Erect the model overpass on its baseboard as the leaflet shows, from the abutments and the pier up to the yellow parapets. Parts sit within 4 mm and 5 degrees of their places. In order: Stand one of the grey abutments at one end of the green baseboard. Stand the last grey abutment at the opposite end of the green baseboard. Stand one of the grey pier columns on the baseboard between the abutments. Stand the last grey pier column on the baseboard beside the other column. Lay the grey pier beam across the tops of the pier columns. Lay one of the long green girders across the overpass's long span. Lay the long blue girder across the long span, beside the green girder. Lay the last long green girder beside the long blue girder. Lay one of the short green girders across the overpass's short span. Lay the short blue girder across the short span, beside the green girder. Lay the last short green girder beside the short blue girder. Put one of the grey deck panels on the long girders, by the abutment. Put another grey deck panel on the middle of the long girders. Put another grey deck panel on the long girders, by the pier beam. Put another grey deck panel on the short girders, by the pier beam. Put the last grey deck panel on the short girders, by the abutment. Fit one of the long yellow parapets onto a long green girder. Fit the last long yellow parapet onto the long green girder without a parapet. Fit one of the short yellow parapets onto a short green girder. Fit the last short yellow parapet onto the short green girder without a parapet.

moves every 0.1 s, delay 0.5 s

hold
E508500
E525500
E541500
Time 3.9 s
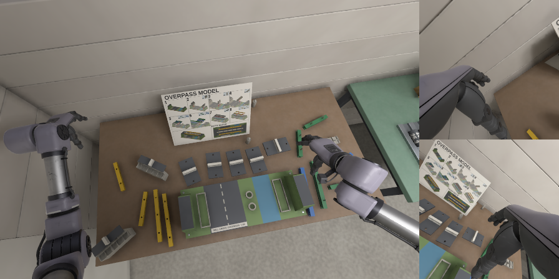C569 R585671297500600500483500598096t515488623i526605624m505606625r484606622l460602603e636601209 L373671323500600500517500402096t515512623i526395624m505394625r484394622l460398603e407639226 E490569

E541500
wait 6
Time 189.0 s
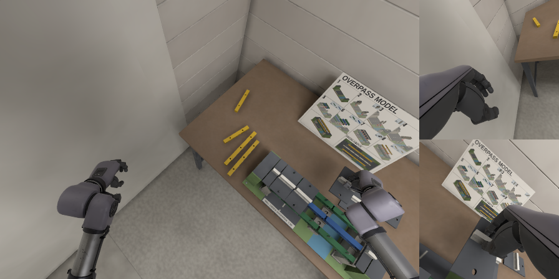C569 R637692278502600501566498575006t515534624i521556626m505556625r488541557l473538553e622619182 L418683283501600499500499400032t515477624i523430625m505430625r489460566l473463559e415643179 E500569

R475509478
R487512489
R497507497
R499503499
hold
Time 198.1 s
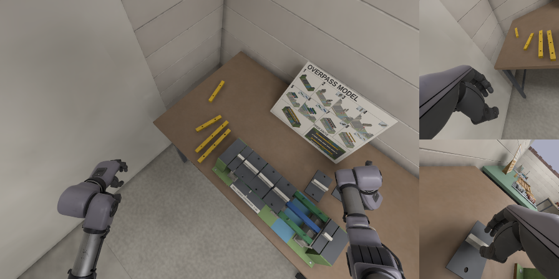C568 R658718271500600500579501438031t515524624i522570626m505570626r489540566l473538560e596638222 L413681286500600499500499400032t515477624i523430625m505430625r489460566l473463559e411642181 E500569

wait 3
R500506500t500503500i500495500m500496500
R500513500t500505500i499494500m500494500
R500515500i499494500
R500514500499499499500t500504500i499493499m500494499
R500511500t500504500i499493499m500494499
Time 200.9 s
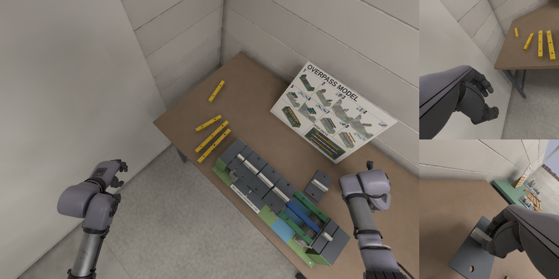C568 R657705271501600500592499461007t515535624i521557625m505556625r489540559l473538554e602636209 L413681286501600499500499400032t515477624i523430625m505430625r489460566l473463559e410642181 E500569

R456494492500481500500r500501499l500501499
R455498492500481501500
R456499492500481500500
R456499493500481500500
R455499492500481500500
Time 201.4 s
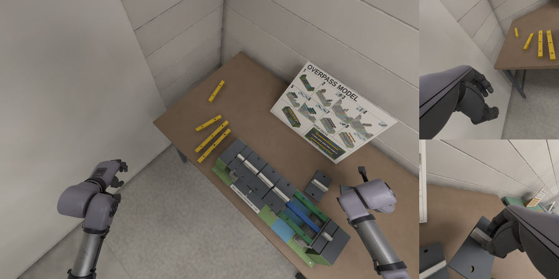C568 R643690268502600500600498492007t515535624i521557625m505556625r488542557l472539552e611625190 L413681286501600499500499400032t515477624i523430625m505430625r489460566l473463559e410642181 E500569

R455498492500481500500
R455498492500481500500
R455499492500481500500
R456501492501482501500
R457503492501482501500
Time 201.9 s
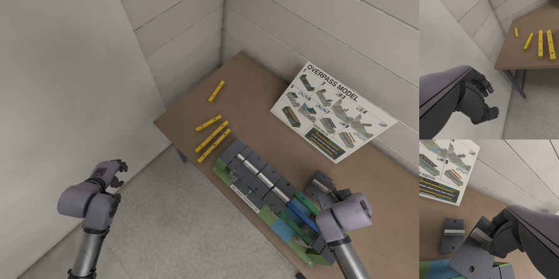C568 R616688264503600500595497531007t515535624i521557625m505556625r488543556l472540551e598630175 L413681286500600499500499400032t515477624i523430625m505430625r489460566l473463559e411642181 E500569

R462505493501483500500
R473509495500487500500
R487511498500491501500
R496508499
hold
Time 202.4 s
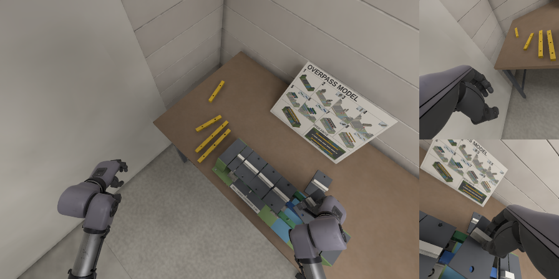C568 R592688259503600501579497561007t515535624i521557625m505556625r488543556l472540551e570636162 L413681286500600499500499400032t515477624i523430625m505430625r489460566l473463559e411642181 E500569

R499501500
hold
hold
hold
hold
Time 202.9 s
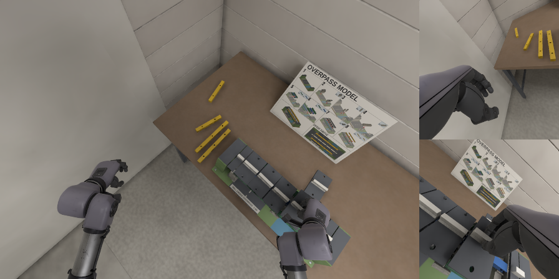C568 R583692257503600502567497574007t515535624i521557625m505556625r488543556l472540551e555635158 L413681286500600499500499400032t515477624i523430625m505430625r489460566l473463559e410642181 E500569

R501504501500498501500
R502509502501497502500
R503510501501498502500
R501509500
R500508501
R500509501
R501509500
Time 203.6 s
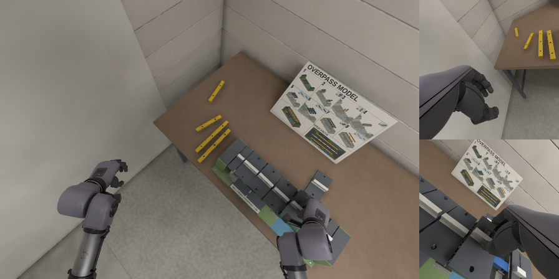C568 R582693258502600502566497575007t515535624i521557625m505556625r488543556l472540551e556635158 L413681286500600499500499400032t515477624i523430625m505430625r489460566l473463559e410642181 E500569

R500508499
R500505500
hold
hold
hold
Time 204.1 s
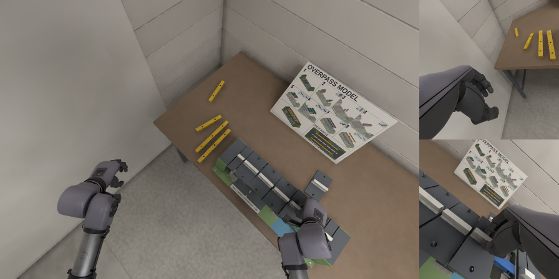C568 R583698258500600503565498576007t515535624i521557625m505556625r488543556l472540551e558635158 L413681286500600499500499400032t515477624i523430625m505430625r489460566l473463559e410642181 E500569

hold
Rt501510497i500495498m500495498
R500501500t500501500i500499500m500499500
R500502500t500499500i500501500m500501500
hold
Rt500500499i500501500m500501500
R500500500t500499500i500501500m500501500
R500499500t500495500i501505500m500506500
R500497500t500491500i501510500m500511500r500498505l500499504
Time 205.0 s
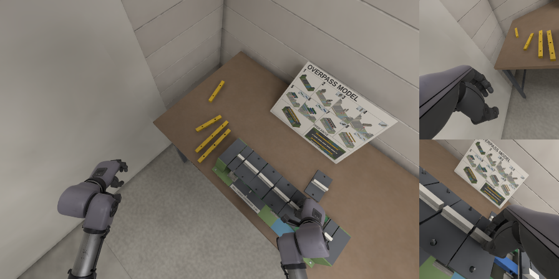C568 R583700258500600503565498576008t515534624i521558625m505557625r488543556l472540551e558635159 L413681286500600499500499400032t515477624i523430625m505430625r489460566l473463559e410642181 E500569

R500490500t500491500r500499505l501497505
R502482501t500495500r500499505l501498506
R514481509499499500500r500499506l500499504
R528486518l500500503
R538498524499499500500r500499504l500500502
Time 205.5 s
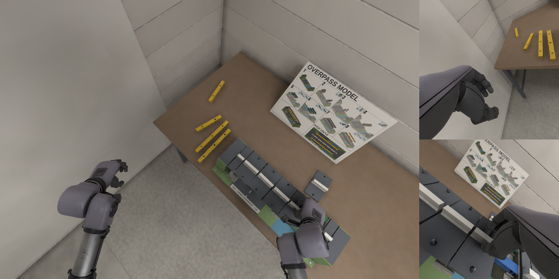C568 R583700258500600503565498576016t515531624i522561625m505561625r488543556l472540551e558635159 L413681286500600499500499400032t515477624i523430625m505430625r489460566l473463559e410642181 E500569

R541510526499499500500
R542516527499499500500l500500501
R542517527
R542519527500499499500
R541521526500498499500
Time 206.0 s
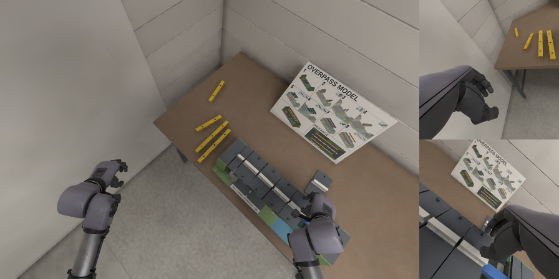C568 R591693263500600502564498577030t515524624i522569625m505569625r489540565l473538558e569635161 L413681286501600499500499400032t515477624i523430625m505430625r489460566l473463559e410642181 E500569

R536526523
R531531520499499500500
R519532512
R507527505500499499500
R500517500
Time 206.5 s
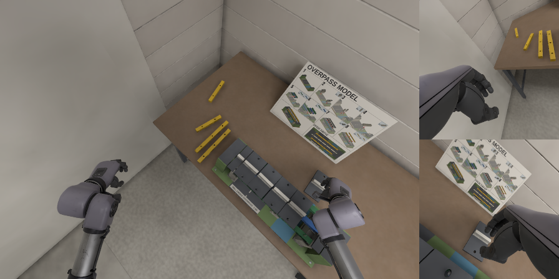C568 R614702278500600501562500578030t515524624i522569625m505569625r489540566l473538559e594634177 L413681286500600499500499400032t515477624i523430625m505430625r489460566l473463559e410642181 E500569

hold
R500501500
hold
hold
hold
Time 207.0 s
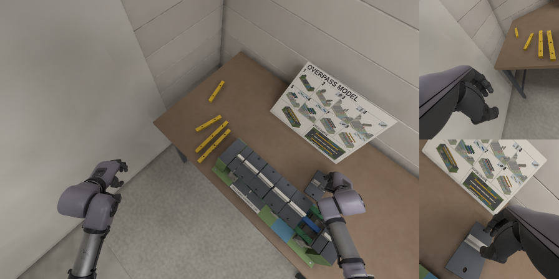C568 R625717285500600499561501579030t515524624i522569625m505569625r489540566l473538559e594639191 L413681286500600499500499400032t515477624i523430625m505430625r489460566l473463559e411642181 E500569

R499507500t500501500i500499500m500499500
R499513500t500504500i500496500m500496500
R499515500
R499514500t500504500i500496500m500495500
R499513500t500503500i500496500m500495500
R500510500t500503500i500496500
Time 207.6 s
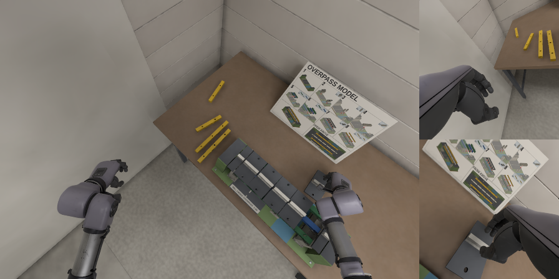C568 R625718285500600500561500579030t515524624i522569625m505569625r489540566l473538559e593640191 L413681286500600499500499400032t515477624i523430625m505430625r489460566l473463559e410642181 E500569

R500506500t500503500i500496500m500495500
Rt500503500i500496500m500495500
Rt500503500i500496500m500495500
Rt500504500i500496500m500501500
Ri500495500m500502500
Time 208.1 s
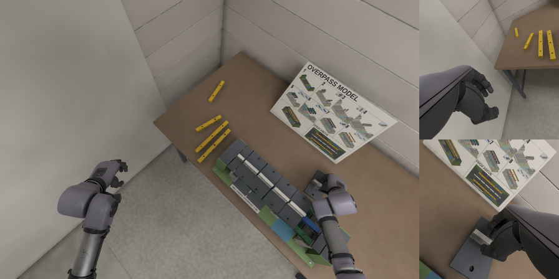C568 R625725285500600500561500579020t515529624i522564625m505563625r489540566l473538559e589642195 L413681286500600499500499400032t515477624i523430625m505430625r489460566l473463559e411642181 E500569

Rt500499500i500495500
R500499500t501506498i500497498m500495498
R500496500t502515495i500494497m500491497r500500497l500500497
R500487500t502523492i499492496m500488495
R501475500501501500500t502520492m500491496r500500497
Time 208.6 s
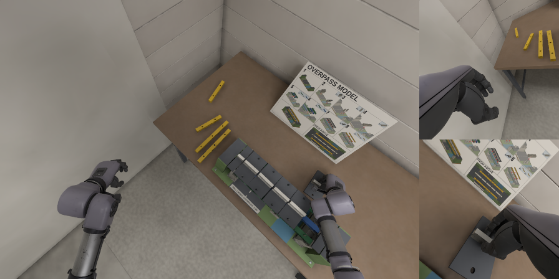C568 R625727285500600500561500579011t515533624i521559625m505558625r489540566l473538559e588643195 L413681286500600499500499400032t515477624i523430625m505430625r489460566l473463559e410642181 E500569

R501461500t502519493i499490496m500491496r500500497l500500498
R500450498500501500500l500500498
R496446493500501500500i499489496r500500497l500500498
R490450486500502500500r500501497l500500498
R482456476
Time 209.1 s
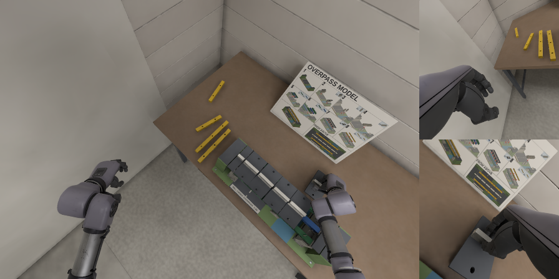C568 R624724285500600500561500579007t515535624i521557625m505556625r489540564l473538557e589642194 L413681286500600499500499400032t515477624i523430625m505430625r489460566l473463559e410642181 E500569

R477466468500501500500i499490496r500501497l500501498
R473477461501501500500
R470487457501502500500
R468494455r500501499l500501498
R469498456500501500500
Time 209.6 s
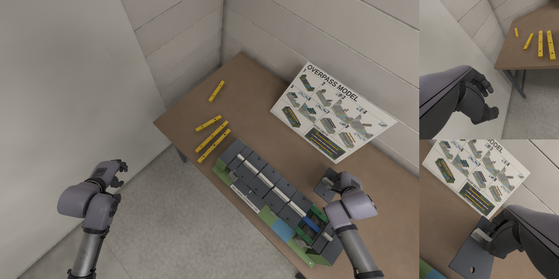C568 R623699282501600501563499578007t515535624i521557625m505556625r489540560l473538554e603630183 L413681286501600499500499400032t515477624i523430625m505430625r489460566l473463559e410642181 E500569

R471501457500501500500
R473504460500501500500
R481509473500501500500
R490511486
R497508496
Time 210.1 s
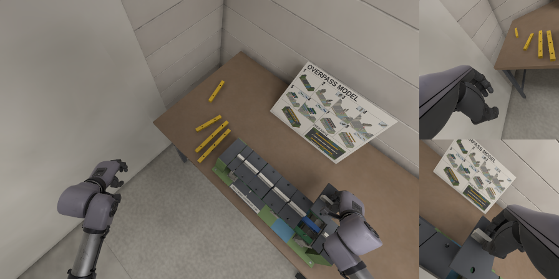C568 R608688261502600502565497576007t515535624i521557625m505556625r488541557l473539552e606616164 L413681286501600499500499400032t515477624i523430625m505430625r489460566l473463559e410642181 E500569

hold
R500500500
hold
hold
hold
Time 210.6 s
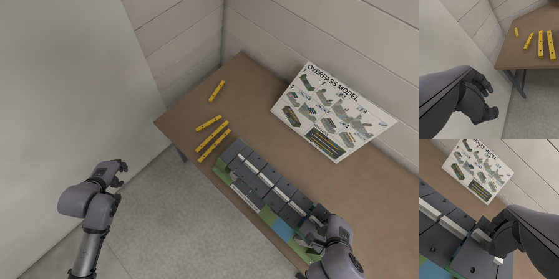C568 R597691244503600503567496575007t515535624i521557625m505556625r488542556l472540551e586616148 L413681286500600499500499400032t515477624i523430625m505430625r489460566l473463559e411642181 E500569

hold
R500503501498500498500
R500506503496500496500
R499508503497500496500
R500507501498500498500
R500507500
R500507500
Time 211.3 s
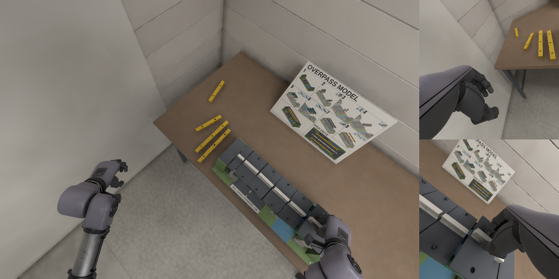C568 R597692244503600502566497575007t515535624i521557625m505556625r488542556l472540551e585616147 L413681286500600499500499400032t515477624i523430625m505430625r489460566l473463559e410642181 E500569

R500508500
R500507500
R500507500m500490495r500501500l500501500
R500507500
hold
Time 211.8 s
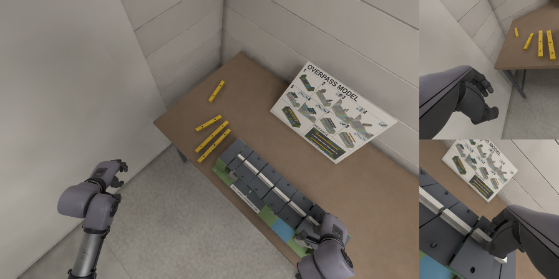C568 R597696245507600498566497575007t515535624i521557625m505556625r488542556l472540551e579622149 L413681286500600499500499400032t515477624i523430625m505430625r489460566l473463559e410642181 E500569

hold
R500500500
hold
hold
R500501500t501509497i500495498m500495498
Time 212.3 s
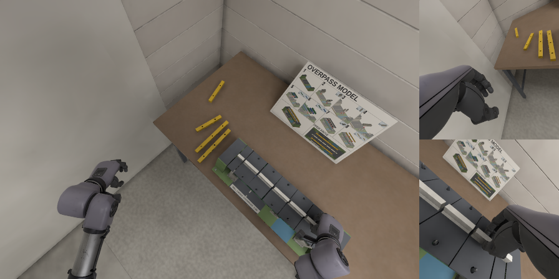C568 R597700244507600498566497575007t515535624i521557625m505556625r488543556l472540551e577624150 L413681286500600499500499400032t515477624i523430625m505430625r489460566l473463559e411642181 E500569

Rt500499500i500499500m500499500
R500502500i500501500m500501500
Ri500501500
Rt500500499i500501500m500502500
R500500499t500499500i500502500
R500499500t500495500i501506500m500506500
R500497500t500492501i501510500m500510500r500498504l500499504
R500489500500498500500i501508500r500497506
R499481501500496500500t500497500r500497507l500499504
R495476509500491500500t500499500r500499506l500499504
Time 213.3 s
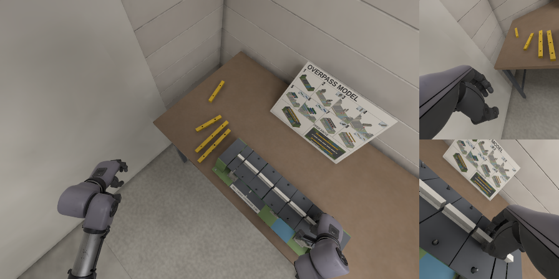C568 R597701244507600498566497575011t515533624i521559625m505558625r488543556l472540551e576624150 L413681286500600499500499400032t515477624i523430625m505430625r489460566l473463559e410642181 E500569

R490476517500485501500l500499504
R486484525500481501500l500499504
R484492530500480501500r500500501l500499502
R481498533500481501500r500500501l500499501
R481499533500480501500
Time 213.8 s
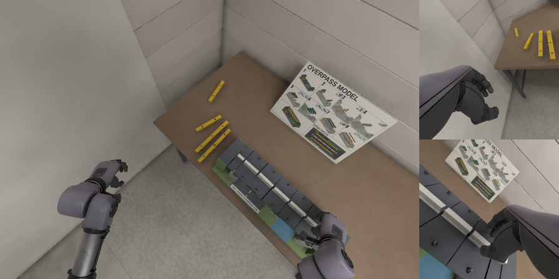C568 R596695245507600498563497578028t515525624i522568625m505568625r489540563l473539555e579621149 L413681286500600499500499400032t515477624i523430625m505430625r489460566l473463559e410642181 E500569

R481499533500480501500
R482499533500480501500
R482499533500480501500
R482499532500481501500
R482499532500481501500
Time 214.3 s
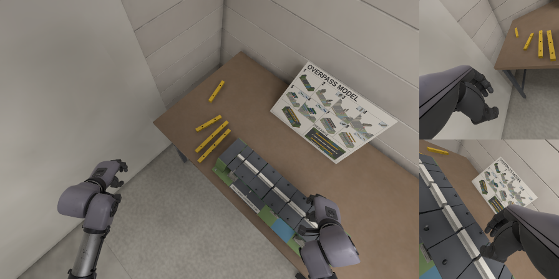C568 R588689260506600500533498594028t515525624i522568625m505568625r489540566l473538559e581626155 L413681286500600499500499400032t515477624i523430625m505430625r489460566l473463559e411642181 E500569

R482499533500481501500
R482498533499480501500
R481499533499480501500
R481499533499481501500
R482499533499481501500
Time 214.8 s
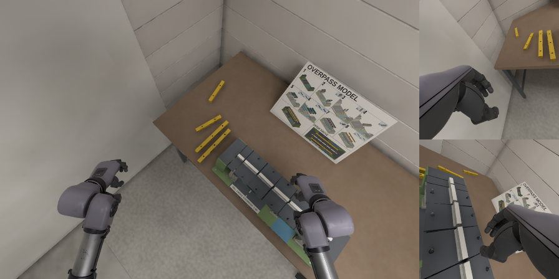C568 R578689277504600502497498600028t515525624i522568625m505568625r489540566l473537559e577638170 L413681286500600499500499400032t515477624i523430625m505430625r489460566l473463559e411642181 E500569

R483499532500481501500
R482501533500480501500
R482503533499480501500
R482505531499481501500
R487508523499485500500
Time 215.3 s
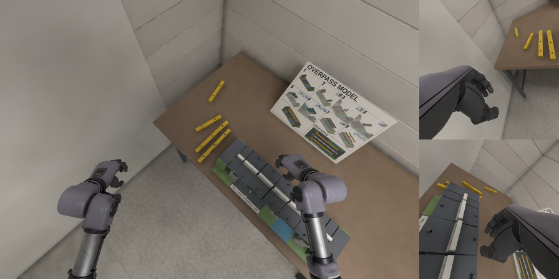C568 R567688295502600501461500592028t515525624i522568625m505568625r489540566l473537559e574647191 L413681286500600499500499400032t515477624i523430625m505430625r489460566l473463559e411642181 E500569

R492511513500489500500
R497509505500493501500
hold
R500500501500500500500
R500500500
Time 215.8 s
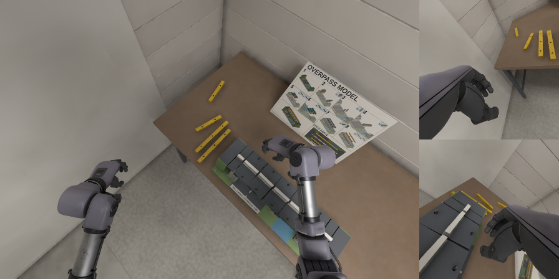C568 R558690312500600500431500572028t515525624i522568625m505568625r489540566l473537559e568650215 L413681286500600499500499400032t515477624i523430625m505430625r489460566l473463559e411642181 E500569

B501501500
B503507500
B507518500
B513531500
R497500501 B518542500
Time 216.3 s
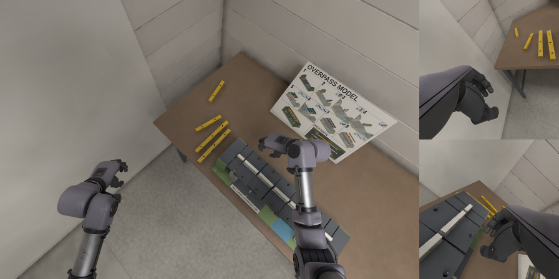C568 R556693314500600500425500566028t515525624i522568625m505568625r489540566l473537559e567650221 L413681286500600499500499400032t515477624i523430625m505430625r489460566l473463559e410642181 E500569

B521550500
B523554499
B524557499
B523555500
B521551500
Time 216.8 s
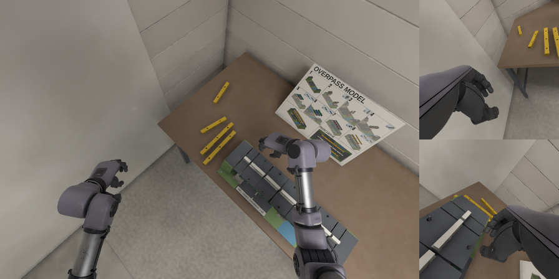C568 R558692312500600500426500567028t515525624i522568625m505568625r489540566l473537559e569650217 L414681284500600499500499400032t515477624i523430625m505430625r489460566l473463559e413642179 E500569

B518543500
B514534500
B509521500
hold
hold
